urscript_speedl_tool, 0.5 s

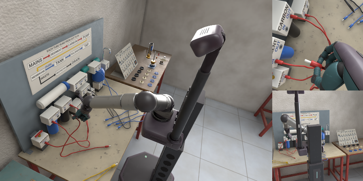R -272 896 767, -65 71 -26, 32 57 76, 0, tips 19 37 105, 18 58 107, 6 45 63, -10 43 55, -22 42 50. Base. Camera 1161, 9 62 78, 99 -14 0

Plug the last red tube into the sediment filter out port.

speedl(in_tool([0.082, 0.086, 0.149, 0.12, -0.03, 0.02]), a=5)
rq_move(255)
set_thumb([0.000, 0.000, 0.000])
set_index([0.000, 0.000, 0.000])
set_middle([0.000, 0.000, 0.000])
set_ring([0.000, 0.000, 0.000])
set_little([0.000, 0.000, 0.000])
set_base([0.000, 0.000, 0.000])
